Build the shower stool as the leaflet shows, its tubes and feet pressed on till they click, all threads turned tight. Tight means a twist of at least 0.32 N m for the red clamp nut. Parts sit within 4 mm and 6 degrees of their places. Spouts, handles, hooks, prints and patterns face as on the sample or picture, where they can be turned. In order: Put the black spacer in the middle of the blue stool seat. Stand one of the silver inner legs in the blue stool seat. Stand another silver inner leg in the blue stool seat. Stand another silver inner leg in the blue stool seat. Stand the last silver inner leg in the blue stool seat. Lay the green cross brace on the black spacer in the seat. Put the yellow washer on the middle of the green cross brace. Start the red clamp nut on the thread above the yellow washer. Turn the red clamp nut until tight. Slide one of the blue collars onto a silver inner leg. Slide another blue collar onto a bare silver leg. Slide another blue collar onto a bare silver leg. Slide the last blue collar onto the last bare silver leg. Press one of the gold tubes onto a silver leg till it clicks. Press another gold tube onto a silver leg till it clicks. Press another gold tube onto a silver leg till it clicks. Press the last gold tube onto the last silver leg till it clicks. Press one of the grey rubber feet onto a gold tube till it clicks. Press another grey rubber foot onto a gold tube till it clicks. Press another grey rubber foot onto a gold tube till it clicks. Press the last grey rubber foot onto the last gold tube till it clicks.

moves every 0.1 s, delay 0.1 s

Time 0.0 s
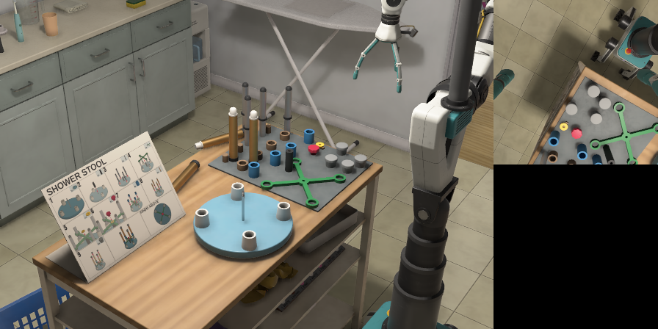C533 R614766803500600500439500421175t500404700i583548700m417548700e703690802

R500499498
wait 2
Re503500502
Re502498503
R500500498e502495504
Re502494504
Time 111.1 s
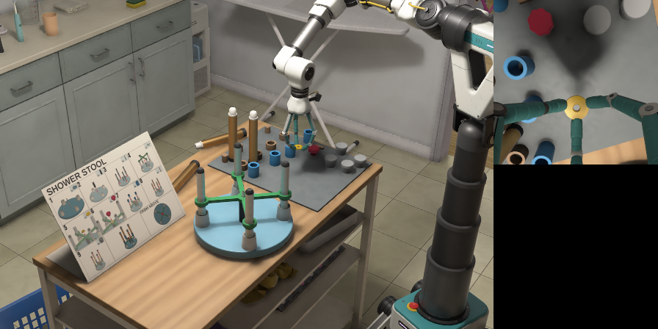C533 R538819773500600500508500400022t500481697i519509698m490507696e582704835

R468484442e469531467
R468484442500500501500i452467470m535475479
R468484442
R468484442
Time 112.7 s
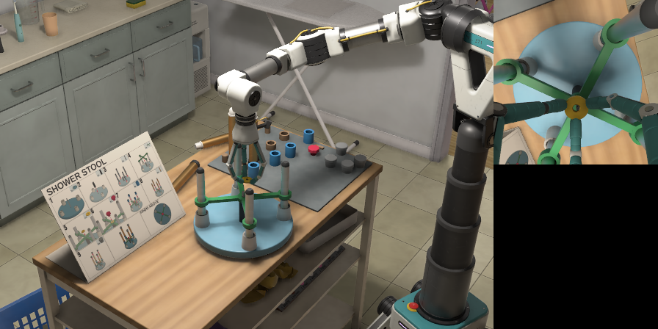C533 R494804699500600500507500400022t500481697i518510698m489506696e550725768

R500506498t501537484m533476481
hold
hold
hold
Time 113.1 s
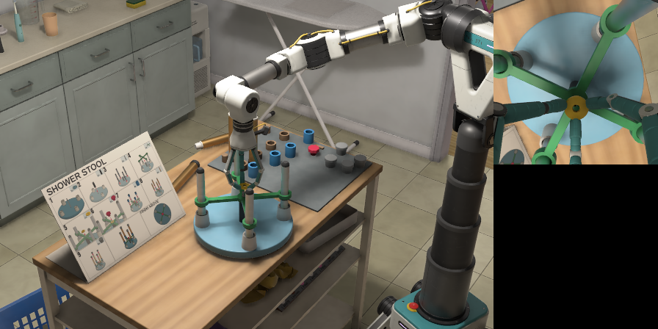C533 R493807698499600500507500400022t500481697i518510698m489506696e551726767

Rt501537484i453465469m533477481
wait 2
R502498501
R502498502
hold
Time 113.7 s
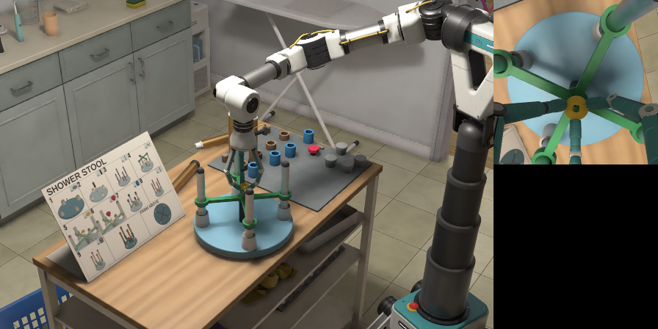C533 R494807698499600500507500400022t500481697i518510698m489506696e551726768

Rt501537484m532477482
hold
hold
R501503499
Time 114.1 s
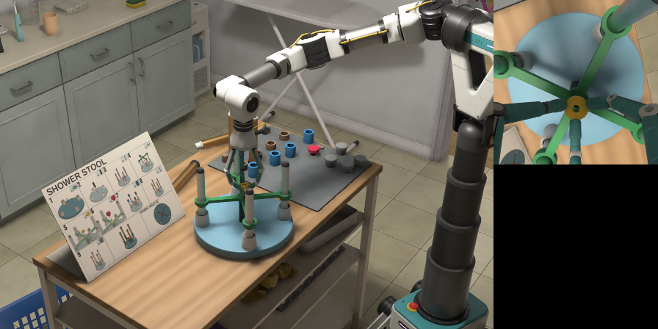C533 R494807698499600500507500400022t500481697i518510698m488506696e551726768

R500507498500500499500
R499510498
R500509498t501537484i453464468m531478482
R501509500
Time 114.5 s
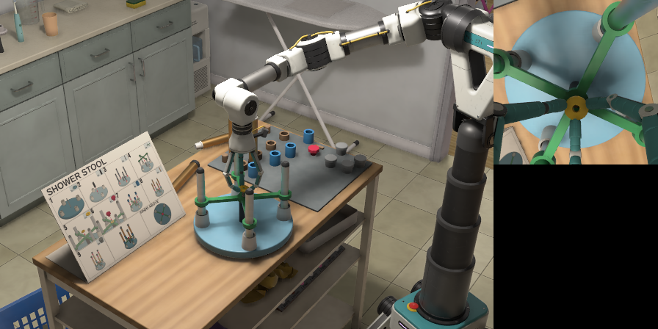C533 R493810698501600500507500400022t500481697i518510698m488506696e551727766

R502507500
R501505500
hold
hold
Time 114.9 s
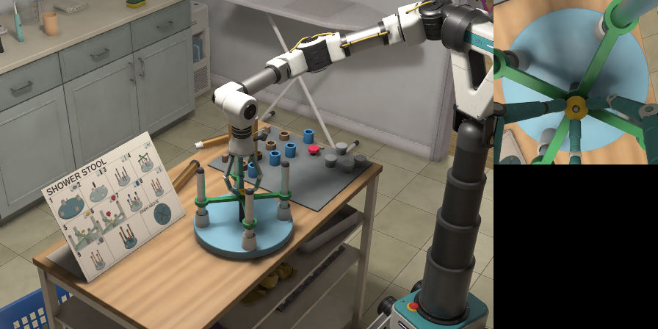C533 R493812698500600500507500400022t500481697i518510698m488506696e551728765

hold
Rt501537484i453463468m530478483
hold
R502499500
R502502500
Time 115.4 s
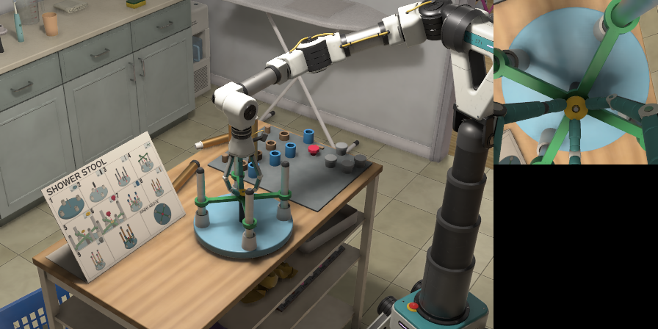C533 R493812698500600500507500400022t500481697i517510698m488505696e551728765

R502504500
R502505500
R502504499t501537484m530480484
hold
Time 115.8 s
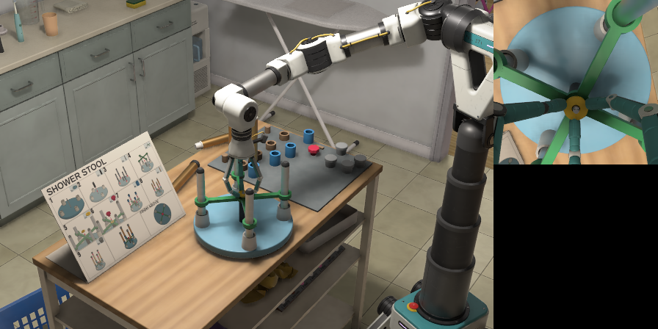C533 R493814698500600500508500400022t500480697i517510698m488505696e551728765

Rt501537484i456464470
Rt501538484
Rt501538484
Rt501538484m529480484
Rt501529489i464474481m522484489
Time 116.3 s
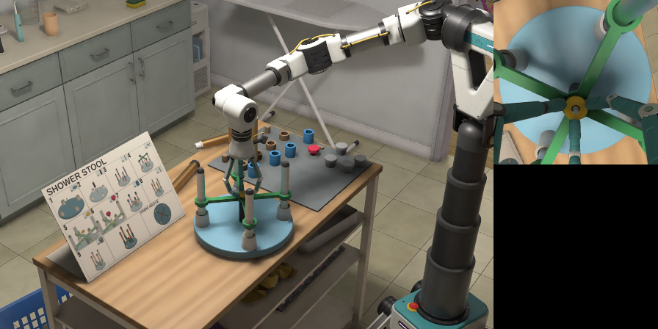C533 R493814698500600500508500400023t500480697i517509697m488506696e551728765

Rt500510497i488490495m508495497
R502499499t500499500i501500500m500501500
R502499498t500499500m499501500
R502497498t500499500i502501500m499501500
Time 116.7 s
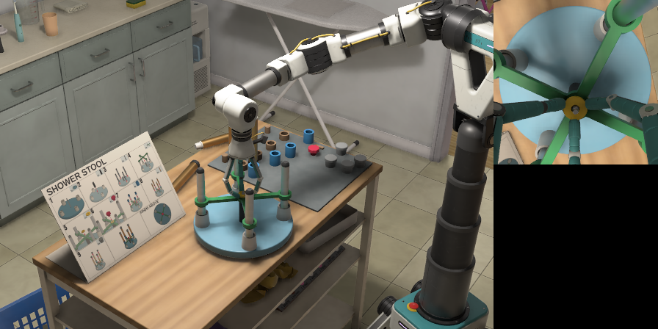C533 R493814698500600500508500400026t500478697i518510697m486506697e551728764

R502488498t500499500i502501501m499501500
R503477500t500495500i505503500m494504500
R505462505t500486501i510506501m486509501
R509453511t500488502m487508502
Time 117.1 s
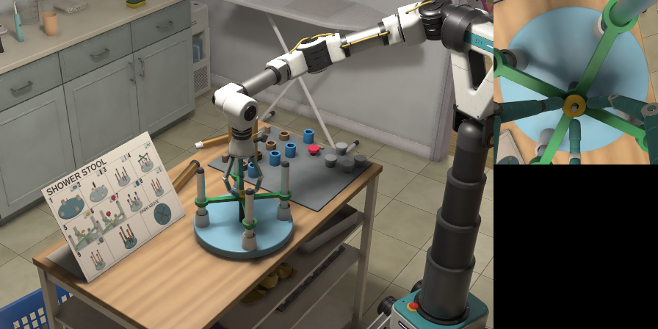C533 R493808697500600500508500400042t500470698i525514698m479511697e551726766

R513456520500496500500t500495501i506504501m491506502
R517465525500491500500t500500501
R517478526500485500500
R516488524500481500500m499501500
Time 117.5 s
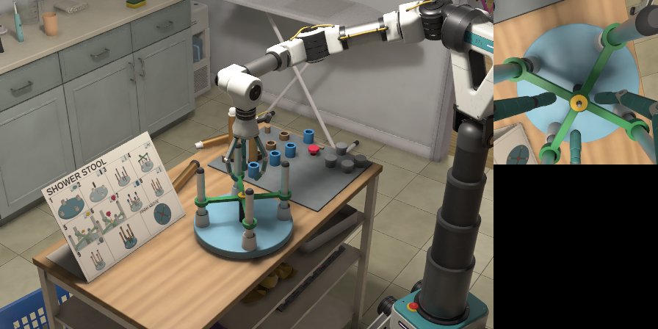C533 R498796705500600500516500401057t500464699i530518699m470517699e551722778

R516496523500478499500
R517500525500477499500
R520503530500476500500
R522505534500476500500
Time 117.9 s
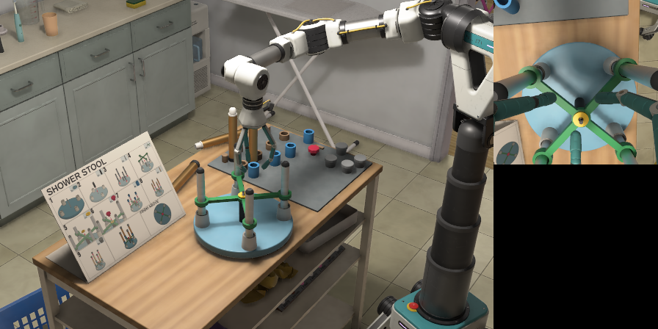C533 R503796714500600499542500409058t500464700i530518699m469518699e553721788

R524507537500476500500
R524507537500476500500
R524508537500476500500
R524507537501477500500
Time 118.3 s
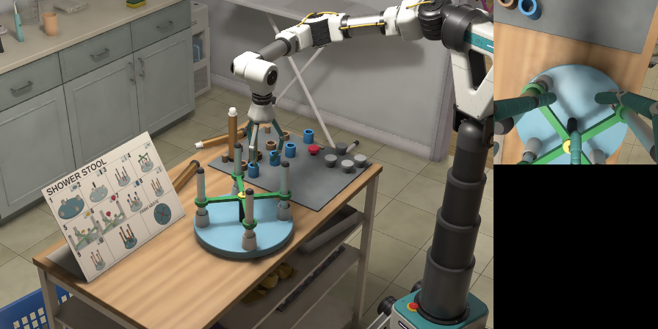C533 R510799727499600499566500425058t500464700i530518699m469518699e558719802

R524507537501477500500
R524507537500477499500
R524508537500476499500
R525508537500476499500
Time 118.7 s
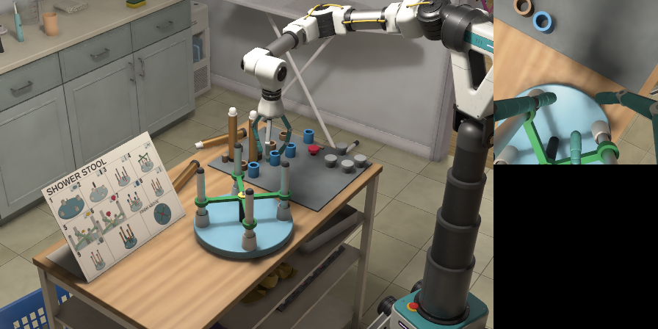C533 R517801738500600500582500443058t500464700i530518699m469518699e565716815

R524508537500476500500
R524507537500477500500
R524507537500477500500
R524507537500477500500
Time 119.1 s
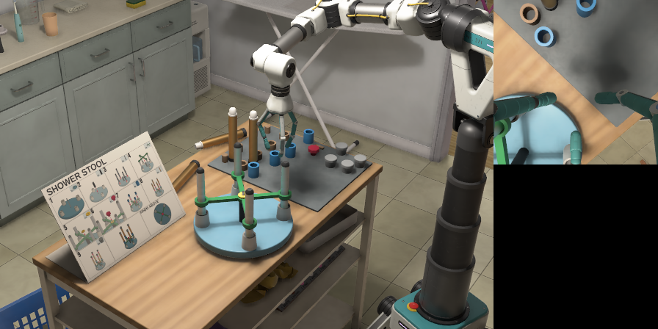C533 R526805753500600499596500471058t500464700i530518699m469518699e573710826

R524507537500476500500
R524507537500476500500
R524507536500476500500
R524507537500477500500
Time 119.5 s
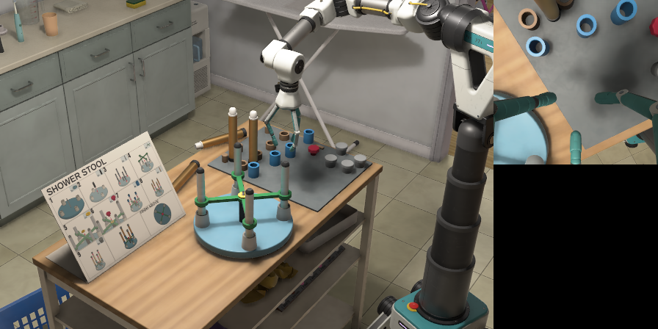C533 R532807764500600499600500496058t500464700i530518699m469518699e581703834

R524508537500477500500
R524507537500476500500
R524507537500476500500
R524507536500476500500e522478514
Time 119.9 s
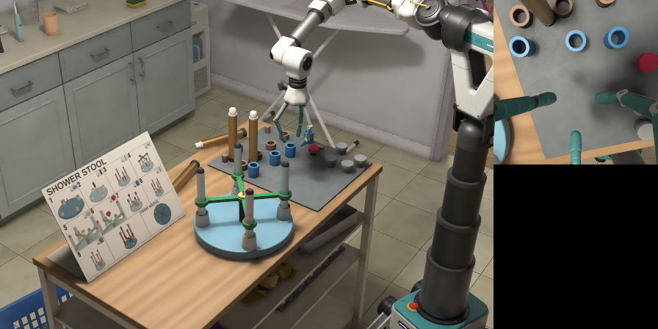C533 R541811778500600499596500527058t500464700i530518699m469518699e588694841

R524508537500477500500
R524508536500477500500
R524508537500476500500
R524507536500476500500
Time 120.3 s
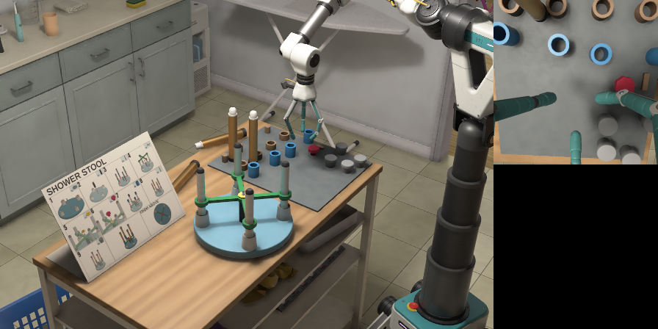C533 R548814791500600499585500553058t500464700i530518699m469518699e596687845

R521507532500476500500
R518508526500477500500
R515511523500478500500
R515516521501481500500
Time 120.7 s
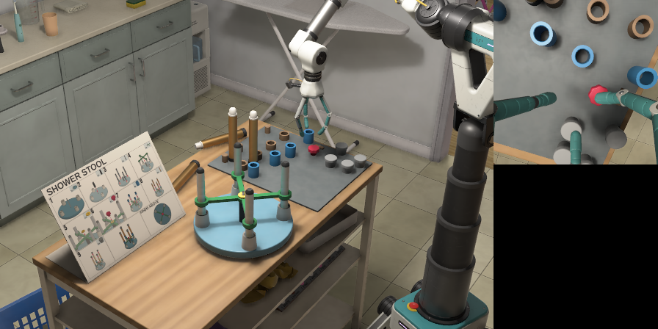C533 R554816800500600499570500572058t500464700i530518699m469518699e600681846

R514527521500487500500
R514537519
R510537514500498500500
R506530507
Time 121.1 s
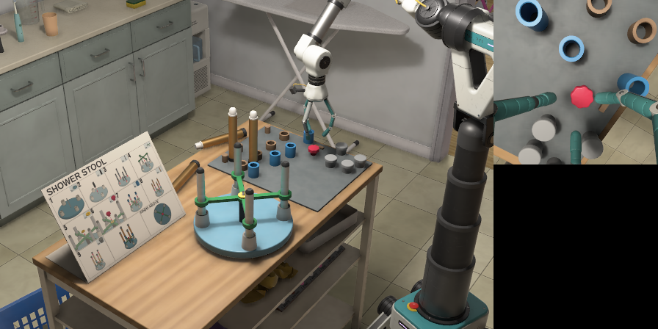C533 R559828808501600499558500581058t500464700i530518699m469518699e598684846

R503518502
hold
hold
hold
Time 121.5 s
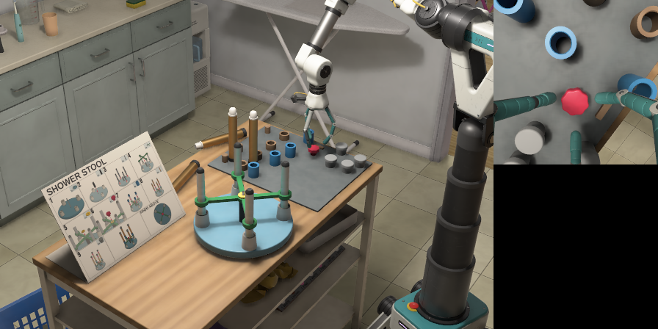C533 R559833809501600499559500581058t500464700i530518699m469518699e596687845

hold
hold
hold
R501499497
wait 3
